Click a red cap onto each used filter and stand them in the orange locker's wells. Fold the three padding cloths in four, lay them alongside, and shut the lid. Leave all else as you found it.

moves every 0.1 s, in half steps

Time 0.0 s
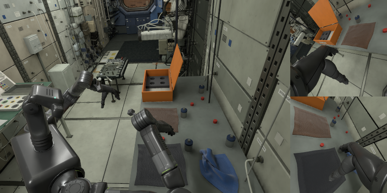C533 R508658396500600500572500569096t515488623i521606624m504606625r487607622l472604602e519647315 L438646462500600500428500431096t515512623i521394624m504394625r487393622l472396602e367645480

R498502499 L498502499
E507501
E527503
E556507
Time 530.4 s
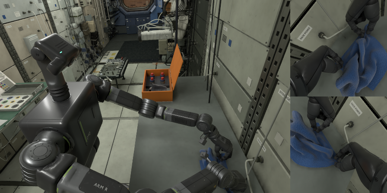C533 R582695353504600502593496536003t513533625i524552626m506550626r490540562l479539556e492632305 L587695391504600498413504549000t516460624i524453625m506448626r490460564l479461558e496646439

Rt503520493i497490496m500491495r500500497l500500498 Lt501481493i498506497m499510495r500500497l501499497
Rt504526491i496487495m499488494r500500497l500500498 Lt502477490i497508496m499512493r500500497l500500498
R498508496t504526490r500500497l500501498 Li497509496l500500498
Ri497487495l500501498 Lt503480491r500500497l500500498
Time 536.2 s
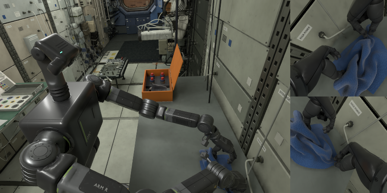C533 R583694353504600501593496536000t514533625i525547624m507548626r490543556l478542551e492632304 L588695390502600499411503545047t515484624i523423625m507423625r490460566l479461560e496645437

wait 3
R498502500 Lt501499500
hold
hold
L498504500
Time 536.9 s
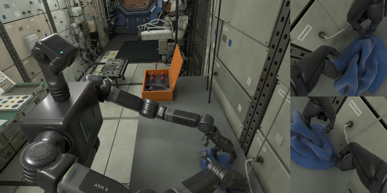C533 R583694353504600501593496536000t514533625i525546624m508548626r490543556l478542551e492632304 L588695390502600499411502545046t515484624i523423625m507423625r490460566l479461560e496645437

L498506500
L498508500
hold
L498508500
L498510500
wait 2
Lt500496500i500503500m500504500
Lt500495500i500505500m500505500
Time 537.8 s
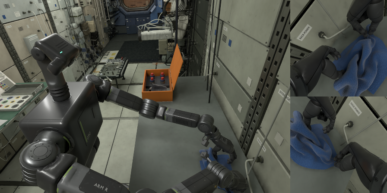C533 R583694353504600501593496536000t514533625i525546624m508548626r490543556l478542551e492632305 L588695390502600499411502545044t515484624i523424625m507425625r490460566l479461560e496645437

Lm500505500
Lt500495500i500504500m500505500
Li500504500m500505500
Lt501496500i500504500m500505500
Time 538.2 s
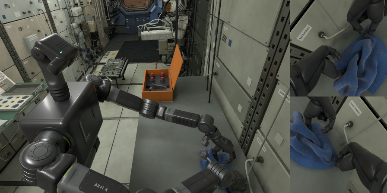C533 R583694353504600501593496536000t514533625i525546624m508548626r490543556l478542551e492632305 L588695390502600499411502545036t514481624i523430625m507431625r490460566l479461560e496645437

Lt501495500i500504500m500505500
Li500504500m500505500
Lt501495500i500504500m500505500
Lt500495500i500504500m500505500
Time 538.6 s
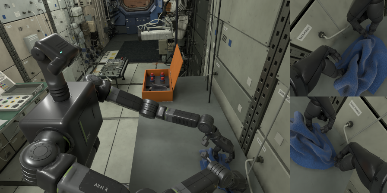C533 R583694353504600501593496536000t514533625i525546624m508548626r490543556l478542551e492632305 L588695390502600499411502545027t515478624i523434625m507437625r490460566l479461560e496644437

Lt500494500i500504500m500505500
Lt500494500i500504500m500505500
Lt501494500i500504500m500505500
L498512502t501494500i500504500m500506500
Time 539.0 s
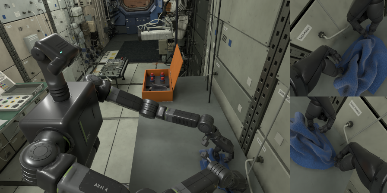C533 R583694353504600501593496536000t514533625i525546624m508548626r490543556l478542551e492632305 L588695390502600499411502545017t515473625i523440625m507442626r490460566l479461560e496644437

Lt501494500i500504500m500506500
Lt500494499i500504500m500506499
L496510500t500493499i500504500m500506499
Lt500494500i500504500m499506500
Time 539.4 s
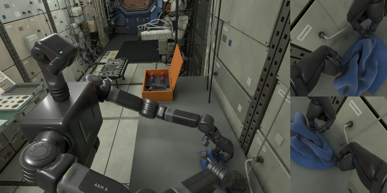C533 R583694353504600501593496536000t514533625i525546624m508548626r490543556l478542551e492632305 L588695390502600499411502545007t515468624i523445625m507448626r490460566l479461560e496644437

Li500504500m499506500
Lt501500500i500505500m499503499
Li500505500m500501499
L496512502t501499499i500506499
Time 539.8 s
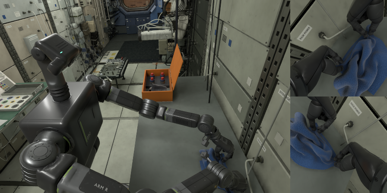C533 R583694353504600501593496536000t514533625i524546624m508548626r490543556l478542551e492632305 L588695390502600499411503545005t514469625i524449626m506449626r490460566l479461560e496645437

L496512502t501494499i500501499m500503499
Lt501489498i499502499m500505498r500500498l500499499
Lt502485496i499503498m499507496r500500497l501500497
Lt502484496i499504498m499508496l501500497
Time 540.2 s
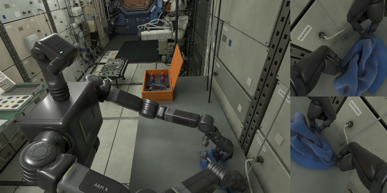C533 R583694353504600501593496536000t514533625i524546624m508548626r490543556l478542551e492632305 L588695390502600499411503545002t514468625i523452625m507450626r490460564l479461558e496645437

Lr500500497l501500497
Lt503477493i498507497m499511495r500500497l500500497
Lt503473490i497509496m498514493r500500497
L496510502t503472490r500500497l500500498
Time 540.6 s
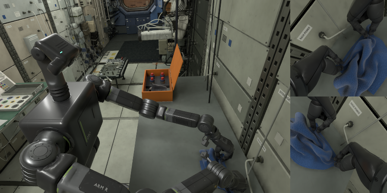C533 R583694353504600501593496536000t514533625i524546624m508548626r490543556l478542551e492632305 L588695390502600499411503545001t515467625i523452625m508450626r490460561l479461555e496645437

Li497510496r500500497l500499498
Ll500499498
L498510502m498514492r500499498l500499498
hold
Ll500499499
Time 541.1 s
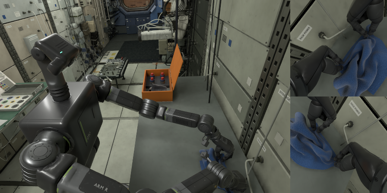C533 R583694353504600501593496536000t514533625i524546624m508548626r490543556l478542551e492632305 L588695390502600499411503545001t514467625i523452625m505450626r490460558l479460552e496645437

Lr499499499l500499499
hold
Lr500499499l500499499
Lr500498499
hold
R498500500 L496506502
R498492500 L496498502
R496480500 L494486504
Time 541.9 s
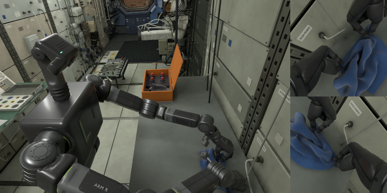C533 R583694353503600501593496536000t514533625i524546624m508548626r490543556l478542551e492632304 L588694390502600499411502545001t514467625i523452625m505450626r490457556l478458551e496645437

R494466500 L492470502
R492454502498500500500 L490454503502500498500
R490444503 L488444501502502500500
R488440503 L486440503
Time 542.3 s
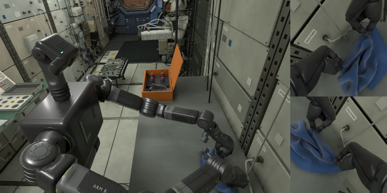C533 R582686353504600500593497536000t514537625i523542622m508549627r490543556l478542551e492628301 L587687390502600500411502545001t514467625i523452625m505450626r490457556l478458551e496645440

R484442501498498502500 L484440503500502500500
R482442503498496502500 L480442503500502500500
R478444503500496502500 L476444503500504502500
R478442501500496502500e499466478 L474444504
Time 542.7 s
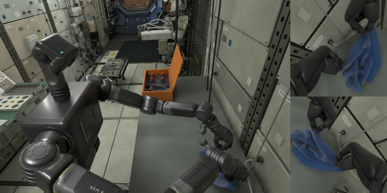C533 R579674353503600500593498538000t514537625i523542622m508549627r490543556l478542551e492623297 L583675390502600500412502547001t514467625i523452625m505450626r490457556l478458551e497643444

R476444501500494502500 L474444504500504502500
R476444501 L474444504500504502500
R476446503500496502500 L472444504
R474446502500496502500 L470446504500504502500
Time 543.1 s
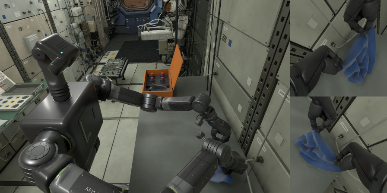C533 R574663354502600500591498540000t514537625i523542623m508549627r490543556l478542551e491618292 L578663391501600500413501549001t514467625i523452625m505450626r490457556l478458551e497642448

R470446504500496502500 L468448504
R466448502500496502500 L466448504500504504500
R464452502500496502500 L462452504
R462454502500496502500 L458454504500504502500
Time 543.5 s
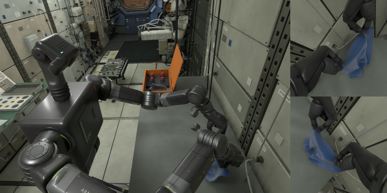C533 R568652354501600500590499543000t514537625i523542623m508549627r490543556l478542551e490614288 L572653392500600500414500551001t514467625i523452625m505450626r490457556l478458551e498640450

R456456505e491472479 L454456505
R454458505500496500500 L452460505500502500500
R454460503 L452460505500502500500
R454462503500496500500 L452462503500504500500e503486516
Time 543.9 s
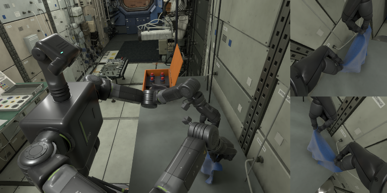C533 R560644355501600500589499545000t514537625i523542623m508549627r490543556l478542551e488609284 L563644392500600500415500552001t514466625i523452625m505450626r490457556l478458551e498639453

R452462503 L452462505
R450464505500496502500 L450464505502504502500
R448468505 L446466505500504502500
R446472505 L444470505
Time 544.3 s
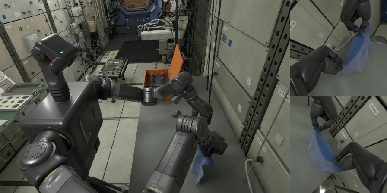C533 R550636356501600501588499547000t514537625i523542623m508549627r490543556l478542551e485606280 L553637393500600500416500555001t515466625i523451625m505450626r490457556l478458551e498638456

R444478503 L442478503
R442482503 L442484503e499490520
R444488503 L444488503e500480530
R450492505 L450490505e500476534
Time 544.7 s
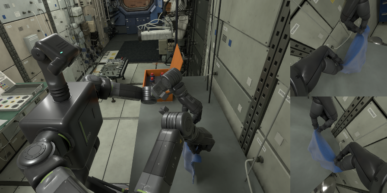C533 R540632356501600501588499547000t514537625i523542623m508549627r490543556l478542551e483605276 L542633394500600500416500555001t515466625i523451625m505450626r490457556l478458551e497637461

R462494504 L460494504e500480526
R474496502 L472498504e501484518
R486500501 L484500501
R494502500
